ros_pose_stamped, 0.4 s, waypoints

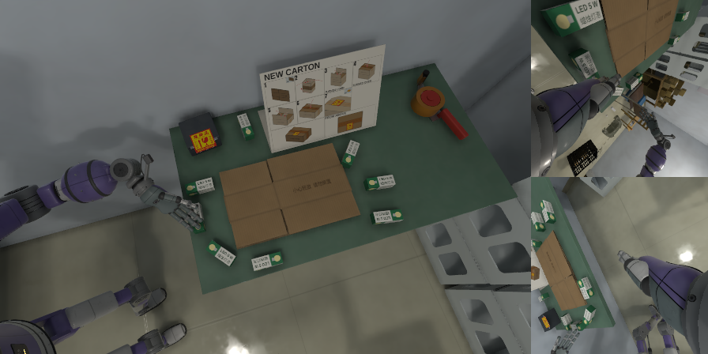R 517 -351 156, -1 97 -23, 42 -20 -89, 28, tips 55 104 74, 26 141 101, 4 153 102, -18 145 97. L 452 114 162, -1 -96 27, -42 25 87, 30, tips 55 -104 75, 27 -143 96, 4 -153 102, -18 -145 97. Base. Camera 572 -160 987, 19 30 -94, 85 -53 0
right_pose: {position: {x: 0.5168, y: -0.3506, z: 0.1557}, orientation: {x: -0.764, y: -0.170, z: -0.131, w: 0.608}}
right_gripper: {position: 0.0280}
right_thumb: {thumb_x: 0.0550, thumb_y: 0.1039, thumb_z: 0.0742}
right_index: {index_x: 0.0261, index_y: 0.1406, index_z: 0.1006}
right_middle: {middle_x: 0.0045, middle_y: 0.1532, middle_z: 0.1020}
right_ring: {ring_x: -0.0175, ring_y: 0.1452, ring_z: 0.0975}
left_pose: {position: {x: 0.4520, y: 0.1143, z: 0.1624}, orientation: {x: 0.590, y: -0.135, z: 0.167, w: 0.778}}
left_gripper: {position: 0.0296}
left_thumb: {thumb_x: 0.0551, thumb_y: -0.1036, thumb_z: 0.0746}
left_index: {index_x: 0.0270, index_y: -0.1432, index_z: 0.0965}
left_middle: {middle_x: 0.0039, middle_y: -0.1532, middle_z: 0.1024}
left_ring: {ring_x: -0.0179, ring_y: -0.1453, ring_z: 0.0970}
base: {forward: 0.0000, left: 0.0000, turn_left: 0.000}

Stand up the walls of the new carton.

right_pose: {position: {x: 0.5164, y: -0.3511, z: 0.1556}, orientation: {x: -0.764, y: -0.172, z: -0.131, w: 0.608}}
right_gripper: {position: 0.0282}
right_thumb: {thumb_x: 0.0558, thumb_y: 0.1038, thumb_z: 0.0742}
right_index: {index_x: 0.0266, index_y: 0.1428, index_z: 0.0976}
right_middle: {middle_x: 0.0044, middle_y: 0.1530, middle_z: 0.1021}
right_ring: {ring_x: -0.0175, ring_y: 0.1445, ring_z: 0.0970}
left_pose: {position: {x: 0.4521, y: 0.1132, z: 0.1631}, orientation: {x: 0.591, y: -0.139, z: 0.164, w: 0.778}}
left_gripper: {position: 0.0292}
left_thumb: {thumb_x: 0.0557, thumb_y: -0.1039, thumb_z: 0.0740}
left_index: {index_x: 0.0271, index_y: -0.1429, index_z: 0.0966}
left_middle: {middle_x: 0.0039, middle_y: -0.1530, middle_z: 0.1028}
base: {forward: 0.0185, left: -0.0483, turn_left: 0.099}
